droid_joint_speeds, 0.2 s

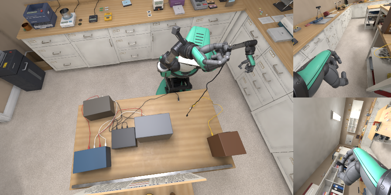R joints 165 4 -45 9 84 -42 94, 577 -110 781, 29 81 51, 94 -33 -2, 1, tips 19 35 106, 19 56 108, 7 46 62, -10 43 55, -22 42 50. L joints 142 141 -62 132 109 -98 38, 249 454 137, 26 -39 -88, -82 -57 1, 18, tips 17 -24 107, 17 -69 108, 6 -43 74, -10 -40 66, -21 -39 60. Torso joints 101. Base. Camera 858 -395 1110, -43 0 -90, 10 99 -5

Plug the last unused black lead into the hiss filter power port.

[0.00, 0.00, 0.00, 0.00, 0.00, 0.00, 0.00, 1.00, 0.000, 0.000, 0.000, 0.000, 0.000, 0.000, 0.000, 0.000, 0.000, 0.000, 0.000, 0.000, 0.000, 0.000, 0.000, 0.00, 0.00, 0.00, 0.00, 0.00, 0.00, 0.00, 0.82, 0.000, 0.000, 0.000, 0.000, 0.000, 0.000, 0.000, 0.000, 0.000, 0.000, 0.000, 0.000, 0.000, 0.000, 0.000, 0.000, 0.000, 0.000, 0.00]
